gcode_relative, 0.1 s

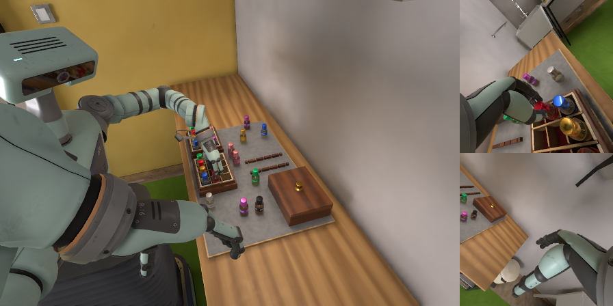R 336 -408 419, 0 0 -100, 100 0 0, 81, tips 13 -10 103, 18 89 104, 3 90 105. L 433 60 95, 1 -2 -100, -33 94 -2, 16, tips 13 -26 105, 18 -55 105, 3 -54 106. Base. Camera 361 -557 685, 16 75 -64, 96 -27 -7

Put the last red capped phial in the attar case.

T2 G91 G1 X-0.1 Y0.0 Z-1.1 A0.0 B0.0 C0.0 S1.0
